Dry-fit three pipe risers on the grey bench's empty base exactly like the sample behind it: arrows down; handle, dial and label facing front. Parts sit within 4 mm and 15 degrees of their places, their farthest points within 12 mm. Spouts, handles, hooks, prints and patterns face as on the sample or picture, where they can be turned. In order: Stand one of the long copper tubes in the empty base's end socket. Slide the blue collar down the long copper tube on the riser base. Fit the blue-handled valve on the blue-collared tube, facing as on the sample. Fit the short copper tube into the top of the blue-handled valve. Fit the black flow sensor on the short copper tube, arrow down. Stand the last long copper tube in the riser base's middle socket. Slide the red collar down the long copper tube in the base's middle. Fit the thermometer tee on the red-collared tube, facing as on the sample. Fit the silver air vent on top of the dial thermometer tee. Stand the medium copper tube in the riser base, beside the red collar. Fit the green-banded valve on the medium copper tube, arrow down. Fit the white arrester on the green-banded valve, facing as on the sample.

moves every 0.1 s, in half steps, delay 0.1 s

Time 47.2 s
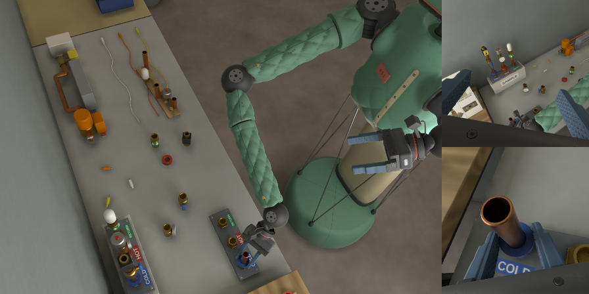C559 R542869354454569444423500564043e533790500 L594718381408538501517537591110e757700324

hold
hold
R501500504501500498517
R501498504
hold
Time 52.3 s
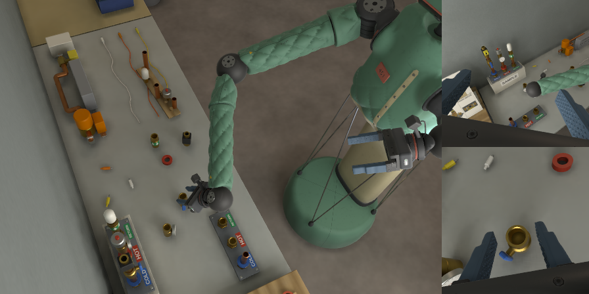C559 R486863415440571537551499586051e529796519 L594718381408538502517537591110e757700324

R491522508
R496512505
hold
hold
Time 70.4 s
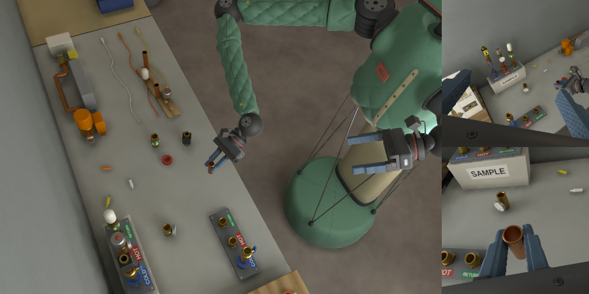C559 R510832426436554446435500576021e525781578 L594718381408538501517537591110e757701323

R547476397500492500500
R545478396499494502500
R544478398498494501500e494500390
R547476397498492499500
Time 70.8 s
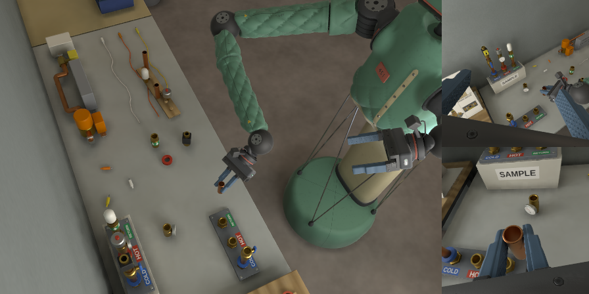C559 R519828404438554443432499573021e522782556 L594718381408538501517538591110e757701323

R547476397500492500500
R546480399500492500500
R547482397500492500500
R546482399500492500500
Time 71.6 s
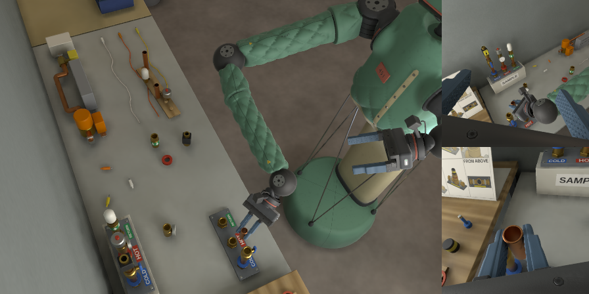C559 R537822361445555437425499566021e526781514 L594718381408538501517538591110e757700324

R517518470499496502500
R508518486
R502510499
hold
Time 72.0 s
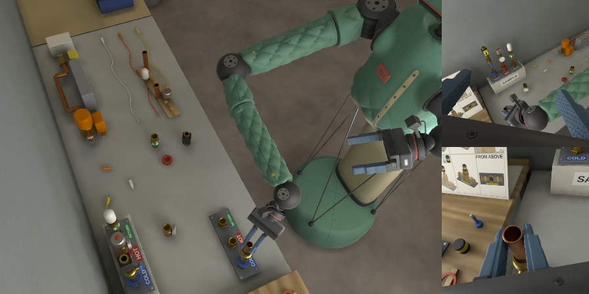C559 R541826352446554436423499564021e529783507 L594718381408538501517537591110e757700324

hold
hold
hold
hold
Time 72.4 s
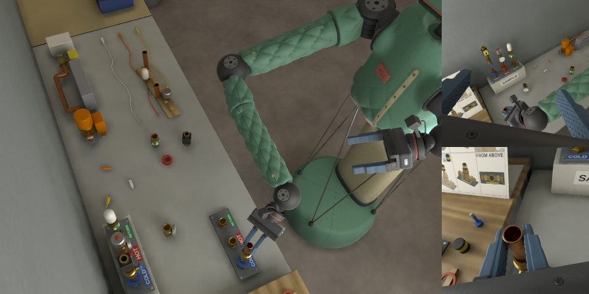C559 R541827352446554435423499564021e529783506 L594718381408538501517538591110e757700324

R500498506
hold
hold
hold
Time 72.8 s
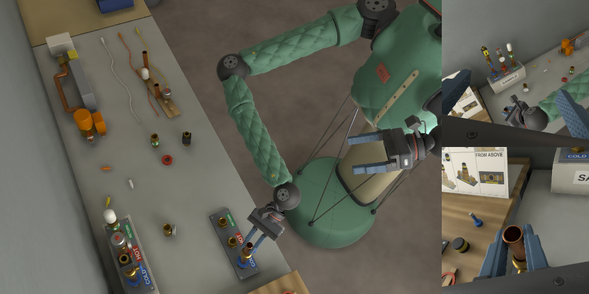C559 R541827353446554436423499564021e529783507 L594718381408538501517538591110e757700324

hold
R501494502
R503494505499500498500
R503500505
R503508505
R501516504
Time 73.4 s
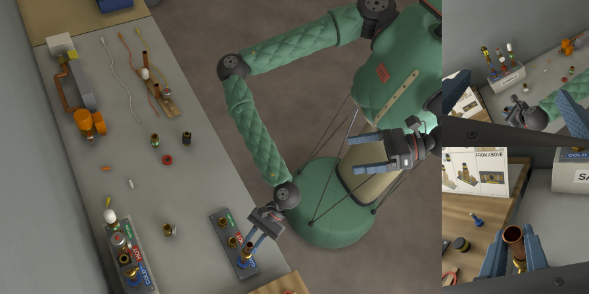C559 R541827353447555435423500564021e529784507 L594718381408538502517538591110e757700324

R501520504
R501524502
R501526502
R501528502
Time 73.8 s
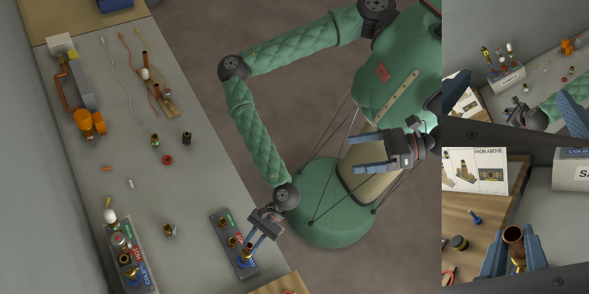C559 R541830353446554435423500564021e529786507 L594718381408538501517538591110e757700324

R499524502
R499518502
hold
hold
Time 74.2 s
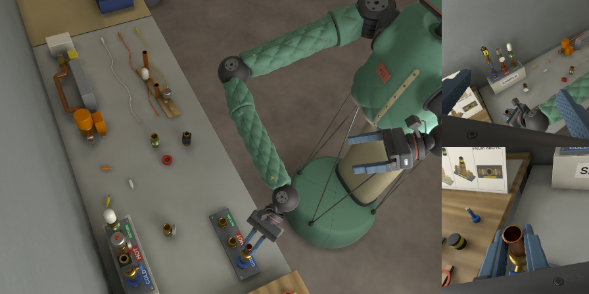C559 R541833353446554435423500564021e530787507 L594718381408538501517538591110e757700324

hold
R501504502
R501496502
R501494502
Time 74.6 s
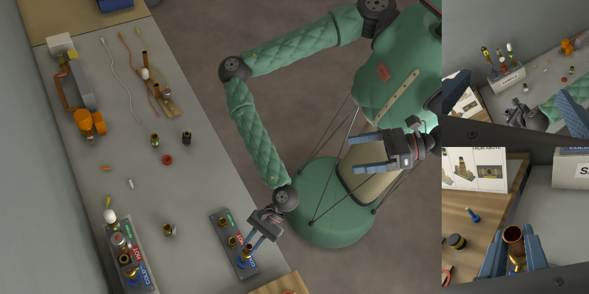C559 R541833353446554435423500564021e530787507 L594718381408538502517538591110e756700324

hold
hold
hold
R503494505500500500535
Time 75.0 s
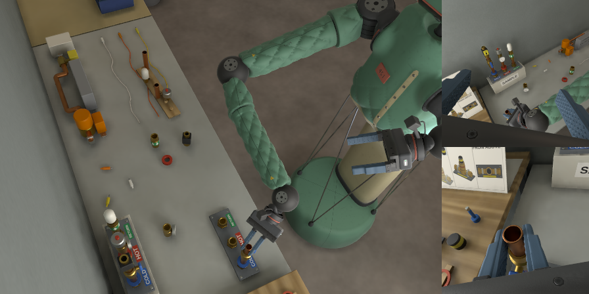C559 R541833353447554435423500564021e530787507 L594718381408538502517538591110e757700324

hold
R501494502
hold
hold
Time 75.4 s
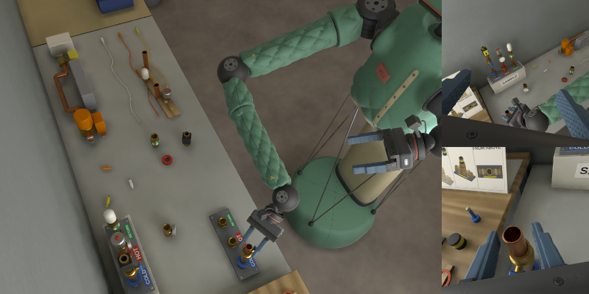C559 R541832353446554435423500564053e529787507 L594718381408538501517538591110e757700324

hold
hold
hold
R507490510
R513482518
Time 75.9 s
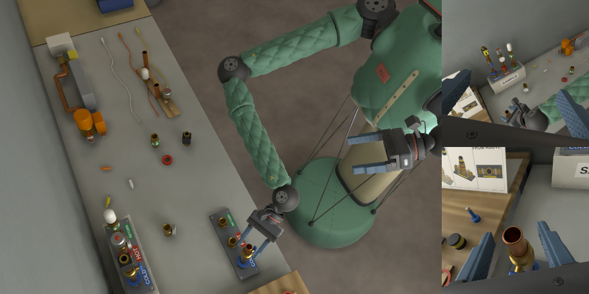C559 R541832353447554435423500564056e530787507 L594718381408538502517537591110e757700324

R519474526
R524468532
R520470531
R514474529500498500500
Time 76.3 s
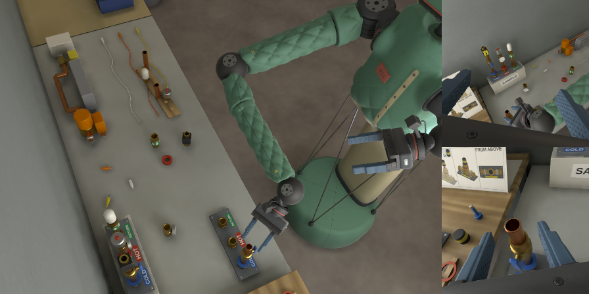C559 R546827359447554435423500564056e528784511 L594718381408538502517538591110e757700324

R503482538500496500500
R490488555500494500500
R477496572500490500500
R467502586500488500500
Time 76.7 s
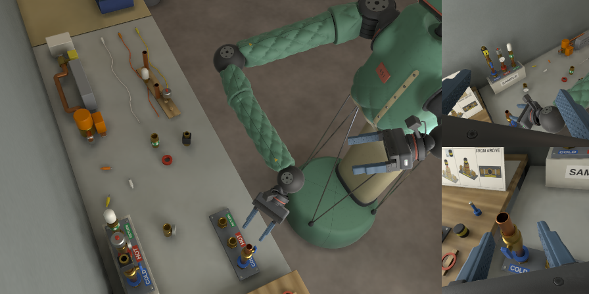C559 R545824367449554434421500561056e525783518 L594718381408538502517537591110e757700324

R459508597498486499500
R456514602498486499500
R451518603498486501500
R449520604499484502500
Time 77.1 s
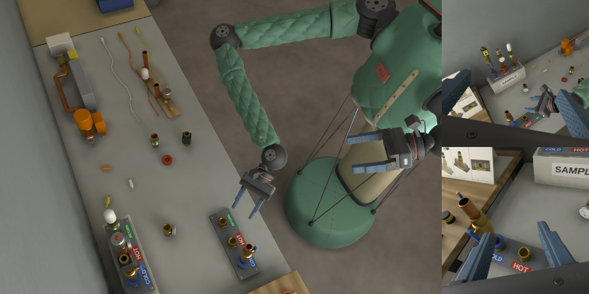C559 R536827387455554428415501553056e522781541 L594718381408538502517538591110e757700324

R451520603500484500500
R449518604500486500500
R451520603498486499500
R449520604498484499500
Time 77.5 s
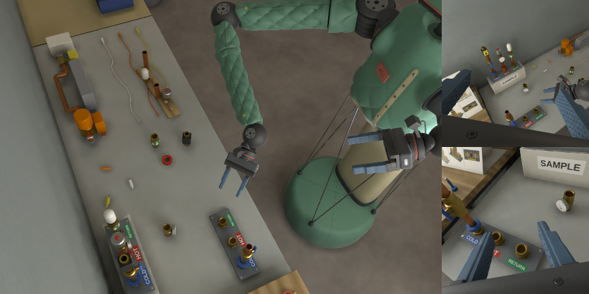C559 R525832410464553423410500543056e523776574 L594718381408538502517537591110e757701323

R449520604498484499500
R450520602499486502500
R450522602499486502500
R450520600498486499500
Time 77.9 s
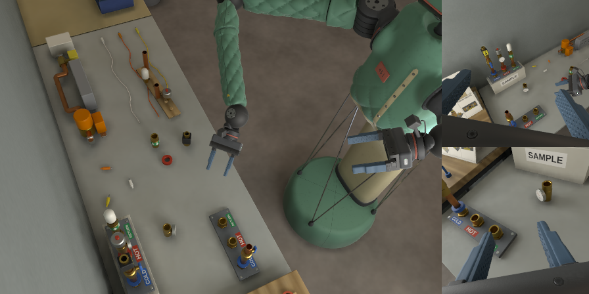C559 R515836429471552420406500534056e527772591 L594718381408538502517538591110e757701323

R450520602498486499500
R448522606500484500500
R451520604500484500500
R449520604500486500500
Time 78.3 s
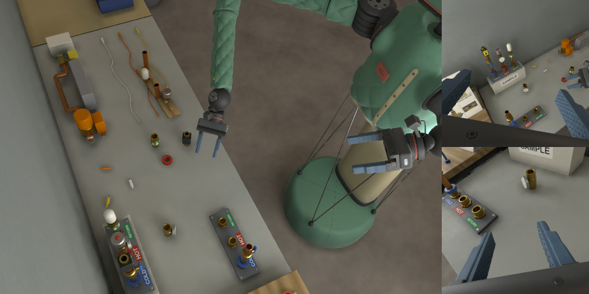C559 R503841452481551416402500522056e533758610 L594718381408538502517538591110e757702323

R451524603500486500500
R452526601500484500500
R454528593500486500500
R458528588500488500500
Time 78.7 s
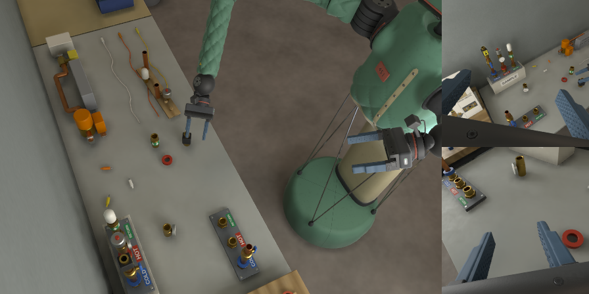C559 R494846470489551415401500513056e535747615 L594718381408538501517538591110e757701323

R467530572500490500500
R476528555499490502500e501512502
R486528535e499528502
R494522521500496500500e498530499
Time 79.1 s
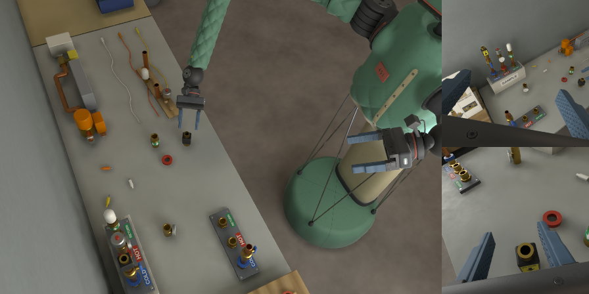C559 R487853484495550414400500506056e537745618 L594718382408538502517537591110e757702323

R498508508
hold
hold
hold
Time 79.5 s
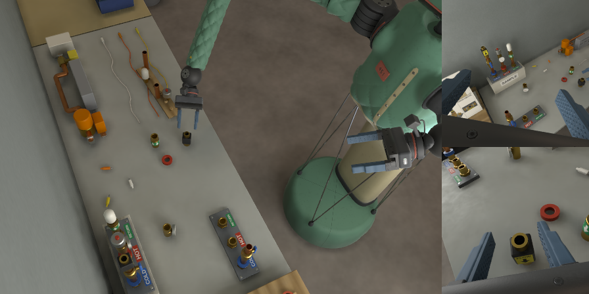C559 R487855486496550414400500505056e538748619 L593718382408538501517538591110e757701323

hold
hold
R501498498
hold
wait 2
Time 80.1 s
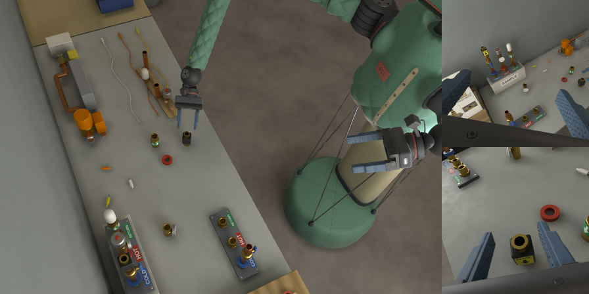C559 R486855485496550414400500505056e538748619 L593718382408538501517538591110e757701323

hold
R502506499
R502518494
R501536490500498500500e489544480
R501546488
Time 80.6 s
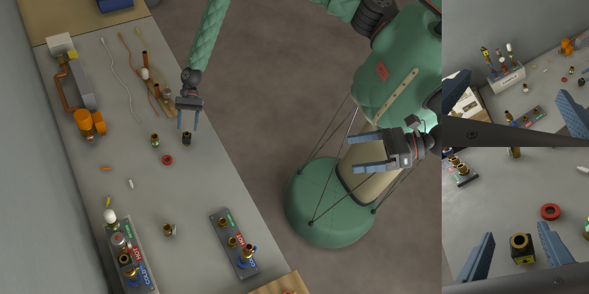C559 R487858485496550414400500505056e537750618 L594718382408538501517538591110e757701323

R503556488
R501550488
R503542490
R500526494
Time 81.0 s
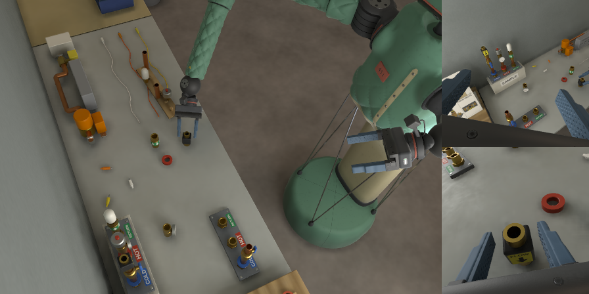C559 R486868482497550414400500504056e536760615 L593718382408538501517538591110e757701323

R501512498
R502502501
hold
hold
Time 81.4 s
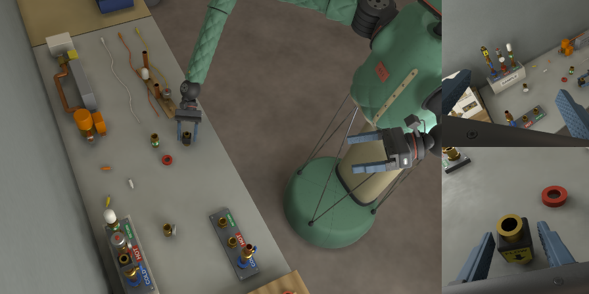C559 R486872481497550414400500504056e535764614 L594718382408538502517538591110e757702323

R502496501500500500460
R502496501500500500460
R502498501500500500460
R502498501500500500461
hold
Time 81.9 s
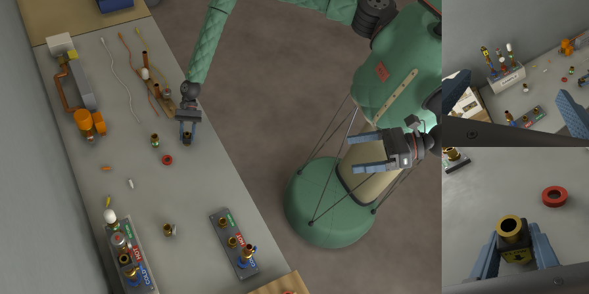C559 R486872481497550414400500504035e535763614 L593718381408538501517538591110e757701323

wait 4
R502486501
R502474499499502502500
R506458485499506502500
R515452471500512500500
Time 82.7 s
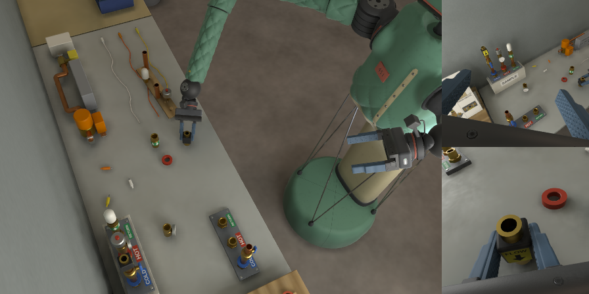C559 R486870481496550414400500504035e536762615 L593718381408538502517538591110e757701323

R521446448500516500500
R528444431500518500500
R535444414500520500500
R539446407500524500500
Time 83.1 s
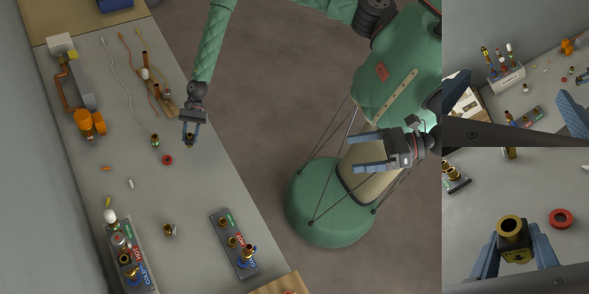C559 R490861471488550415401500514035e536761615 L594718382408538501517538591110e757702323

R542450404499524502500e492560471
R542450404498524501500e491572460
R545452403498524501500e486570448
R542454406498524501500e480558434
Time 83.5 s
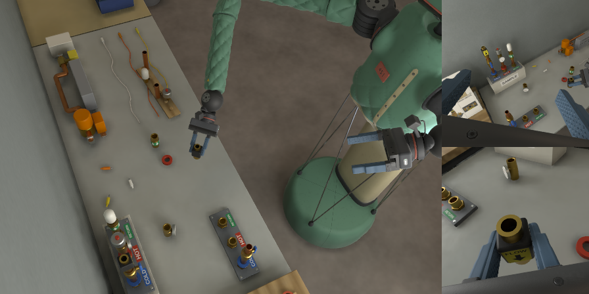C559 R498851451473551418405500531035e534770610 L594718381408538501517538591110e757701323

R542454404500524500500e475552420
R543454402500524500500e473546407
R543454402500524500500
R542454404499524502500
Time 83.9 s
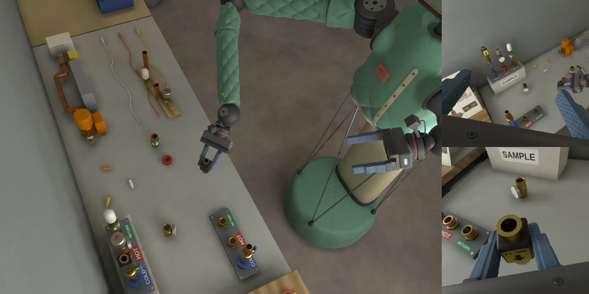C559 R507842432460551424412500547035e530781596 L594718381408538501517538591110e757701323

R542454404499524502500
R544454405498524501500
R544454405498524499500
R544454407500524500500
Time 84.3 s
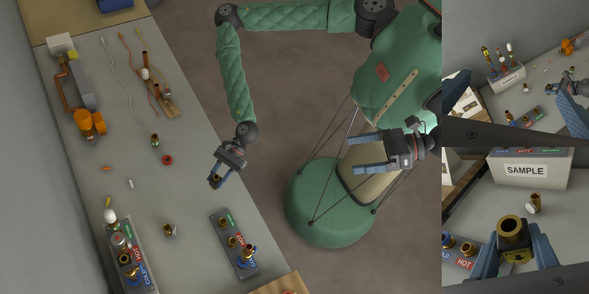C559 R515833411447550431421499561035e525787573 L594718381408538501517537591110e757701323

R541454408500524500500
R543454408499524502500
R543454408499524502500
R543454408500524500500
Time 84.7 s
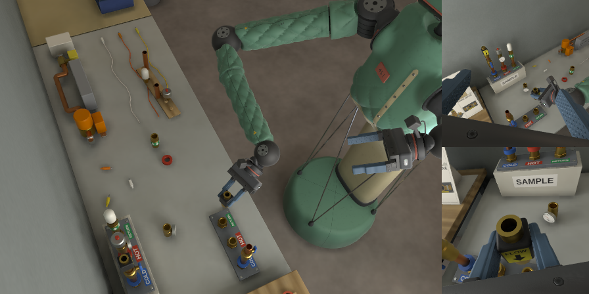C559 R524824391436550442432500574035e524790545 L594718381408538501517538591110e757701324

R544456405500524500500
R546460405500524500500
R545466411499522502500
R540474418499520502500
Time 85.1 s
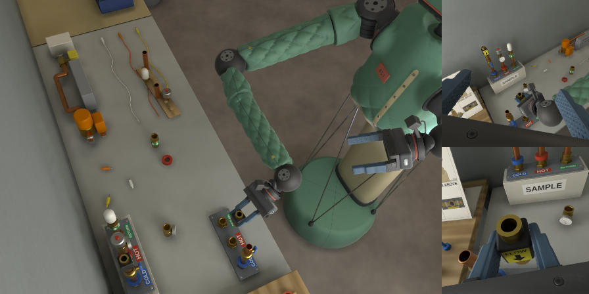C559 R532816371427550454446499584035e528790515 L594718381408538501517538591110e757700324

R534488433499516502500
R528498446498514499500
R518508468498510499500
R508514486500506500500
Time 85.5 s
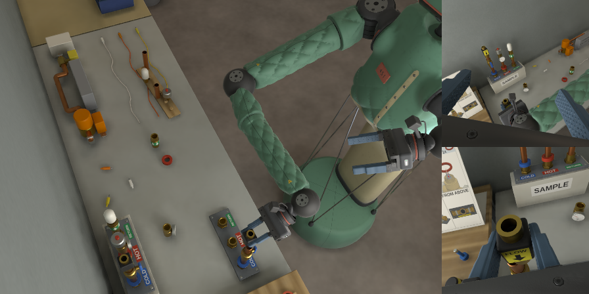C559 R540814356421550463457499590035e536790494 L594718381408538501517537591110e757699324

R502510499500504500500
hold
hold
hold
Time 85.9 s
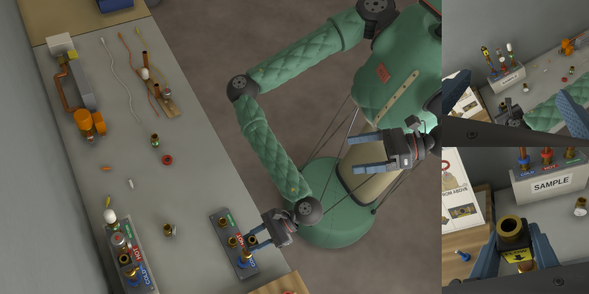C559 R541816354420550466460499592035e538792490 L594718381408538501517538591110e757699324

hold
hold
R501496504
hold
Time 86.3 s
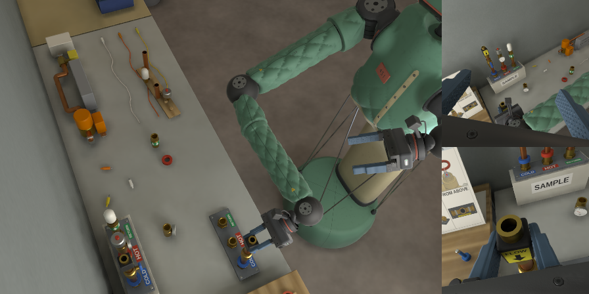C559 R541816354420550466460499592035e538792490 L594718381408538501517537591110e757700324

hold
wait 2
R501496504
R500496506498498499500
R501502504
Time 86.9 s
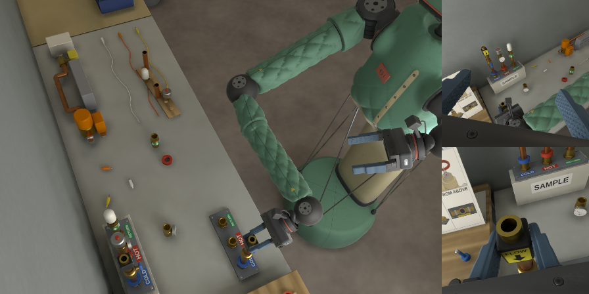C559 R540816354420550466460499592035e538792491 L594718381408538502517537591110e757700324

R501508504
R501516502
R501520504
R501524504
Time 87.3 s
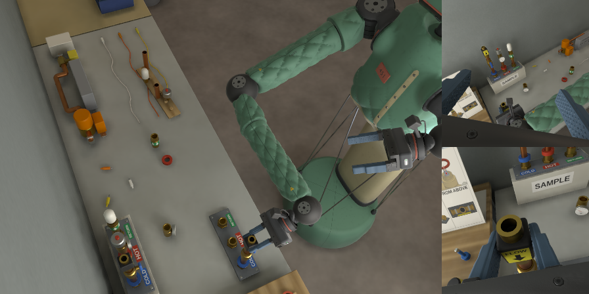C559 R540818354421550465459500591035e538793492 L594718381408538501517538591110e757699324

R499526504
R499528504
R499526504
hold
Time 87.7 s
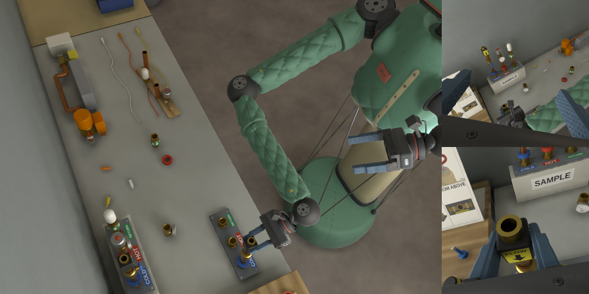C559 R541822354421549464459501591035e539795492 L594718381408538502517537591110e756699324

R499516504
hold
hold
R499506504
